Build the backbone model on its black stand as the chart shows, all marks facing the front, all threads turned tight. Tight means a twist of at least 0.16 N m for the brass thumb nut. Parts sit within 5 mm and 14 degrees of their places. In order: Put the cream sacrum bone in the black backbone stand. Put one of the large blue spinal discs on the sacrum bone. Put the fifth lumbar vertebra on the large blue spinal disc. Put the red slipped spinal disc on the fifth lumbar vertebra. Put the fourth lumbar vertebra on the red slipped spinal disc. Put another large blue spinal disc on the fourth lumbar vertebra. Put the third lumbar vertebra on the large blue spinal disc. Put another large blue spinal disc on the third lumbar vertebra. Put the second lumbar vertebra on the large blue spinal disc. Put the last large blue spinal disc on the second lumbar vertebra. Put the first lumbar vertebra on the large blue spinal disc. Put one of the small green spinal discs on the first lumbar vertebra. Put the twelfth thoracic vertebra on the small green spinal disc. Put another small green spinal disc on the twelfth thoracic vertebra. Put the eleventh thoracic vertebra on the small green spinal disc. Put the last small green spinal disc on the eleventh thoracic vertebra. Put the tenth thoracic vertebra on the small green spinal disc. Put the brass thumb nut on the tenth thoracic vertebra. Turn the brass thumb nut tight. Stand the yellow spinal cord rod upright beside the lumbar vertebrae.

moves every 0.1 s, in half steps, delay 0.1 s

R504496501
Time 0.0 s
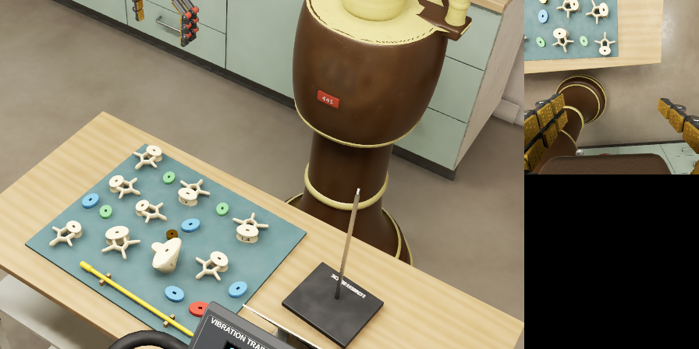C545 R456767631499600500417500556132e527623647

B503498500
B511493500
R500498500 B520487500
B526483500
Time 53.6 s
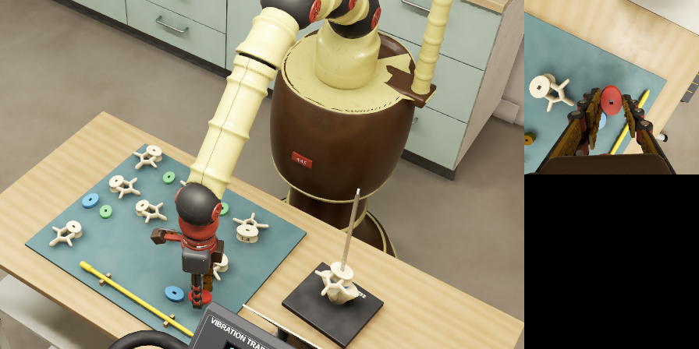C545 R485833494500600500488500401033e524702570

R531440504500508500500
R546418503500510500500
R554400504500512500500
R559396508500514500500
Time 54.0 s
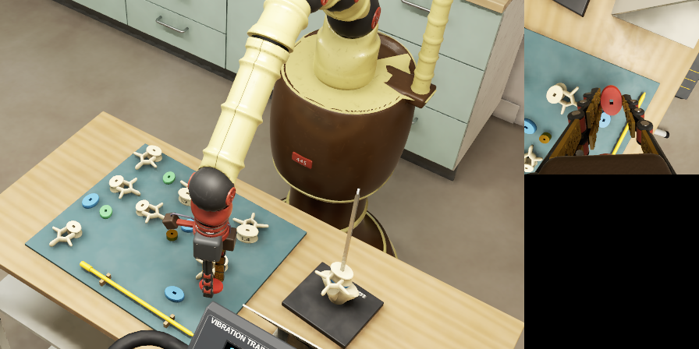C545 R492820494500600499482499402033e529695573

R561394506501516498500
R559394505503516499500
R560394503503514499500
R559394505501514498500
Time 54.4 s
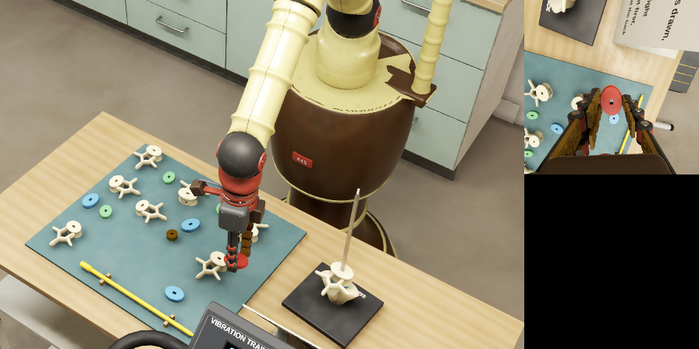C545 R504799495499600500472499404033e538682581

R559392505501514498500
R559392505501514498500
R561394506501514498500
R561394506501516498500
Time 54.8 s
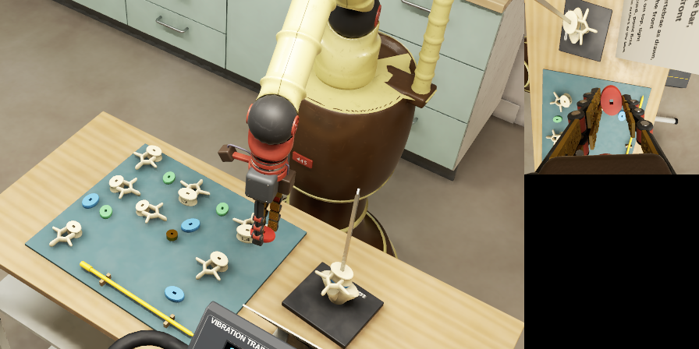C545 R517778495500600500462500407033e546673589

R561394506500516500500
R563396505500514500500
R572404504501516498500
R583414504501516498500
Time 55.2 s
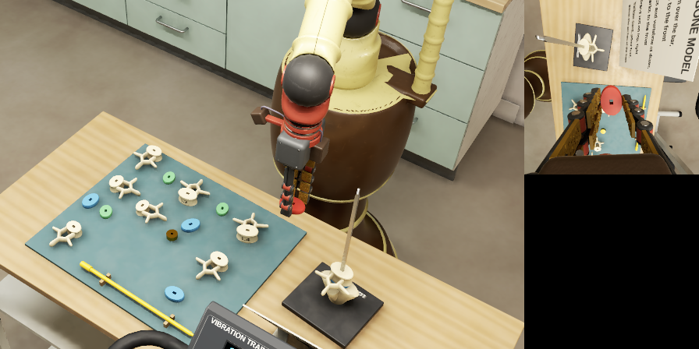C545 R530758496499600499453499412033e553667596

R597436506501518498500
R605452507500516500500
R609476509501516498500
R602494509501514498500
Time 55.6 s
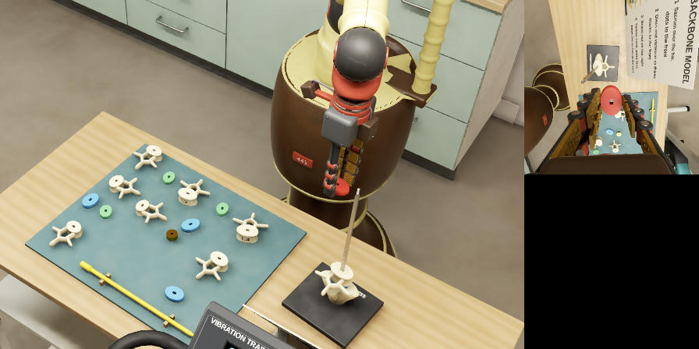C545 R550746497499600500443499418033e561663600

R577504507501510498500
R547502504500506500500
R518500505
R504498505
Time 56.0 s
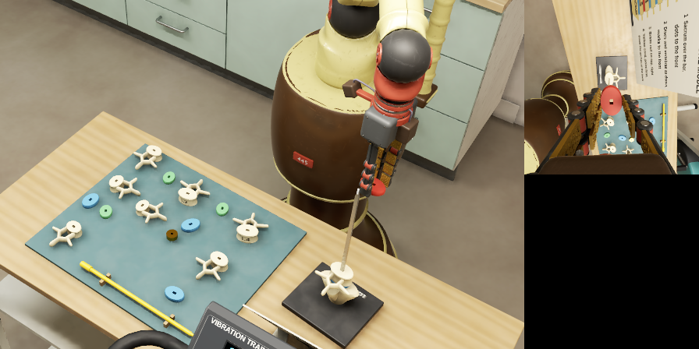C545 R564747497499600500437500422033e567662601

hold
hold
hold
R494498513
R485500523
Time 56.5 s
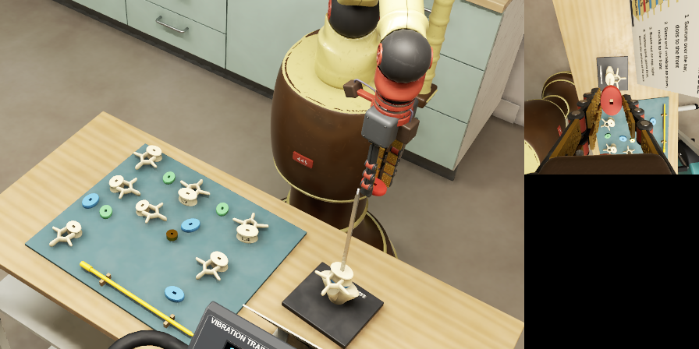C545 R564747497500600500437500422033e567662601

R475504534498500499500
R475508539
R481518529
R490526515
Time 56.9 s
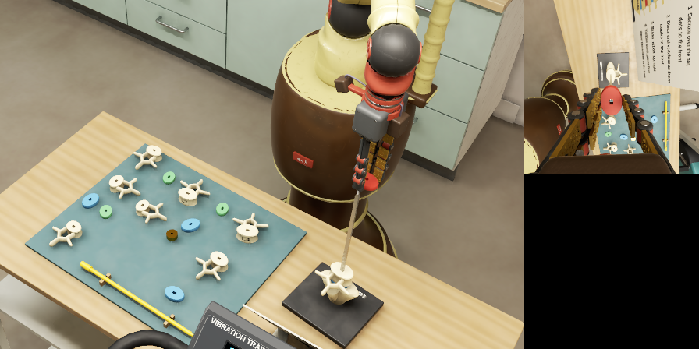C545 R560749503500600499437500422033e566660606

R497528505
R501524503
R499518504
R499514504
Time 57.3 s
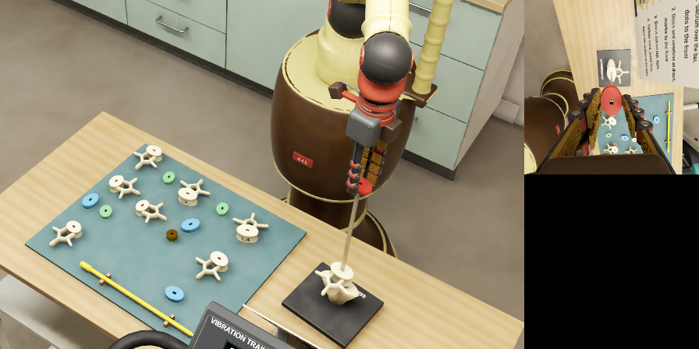C545 R559754504500600500437500422033e565660606

hold
hold
R501496503
hold
hold
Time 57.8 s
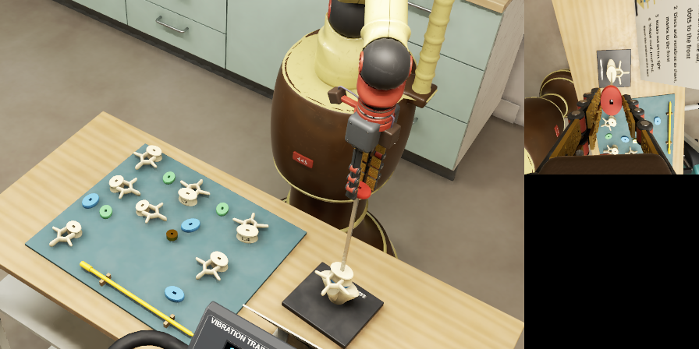C545 R559757504500600500437500422033e565660606

R499508504
R499524504499500497500
R498542506494500491500
R498556506488500485500
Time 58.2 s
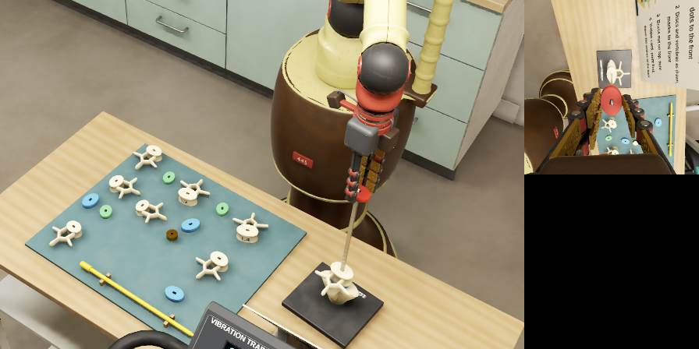C545 R559762504502600499437500422033e565661605

R497568508482500476500
R496576509478500471500
R496578509475500469500
R499578509476500470500
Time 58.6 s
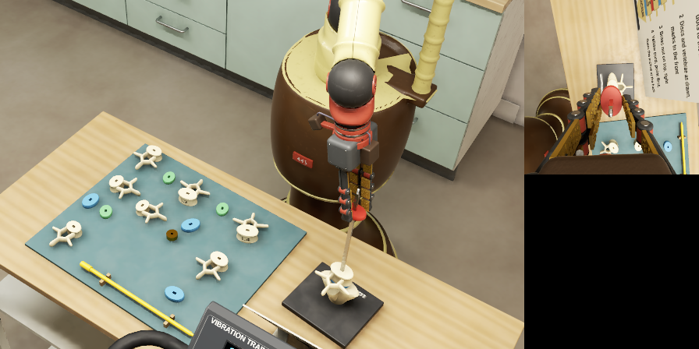C545 R558775504517598487437500422033e562661607

R499576509482500476500
R500580507488500485500
R500592507493500493500
R501602506
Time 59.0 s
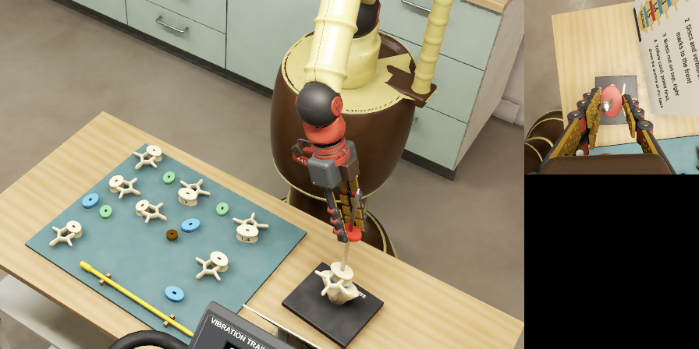C545 R558791505530592476437500422033e557663605

R501606506
R503596507
R502574508
R502548508
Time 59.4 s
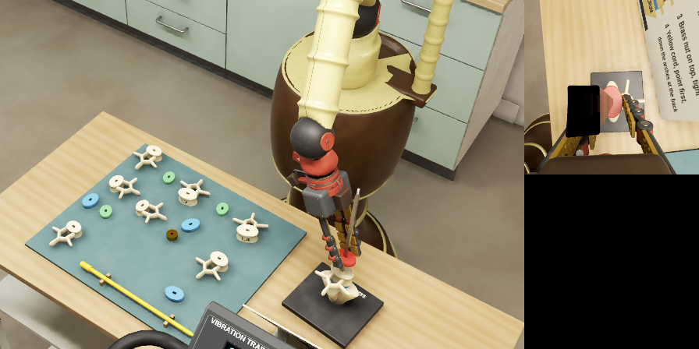C545 R558813505531592475437500422033e553673593

R502528508
R503522507500500500514
hold
hold
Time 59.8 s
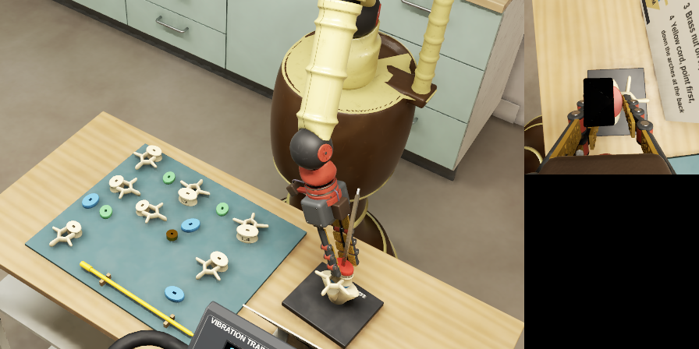C545 R558817505530592474437499423033e553675591

hold
hold
hold
hold
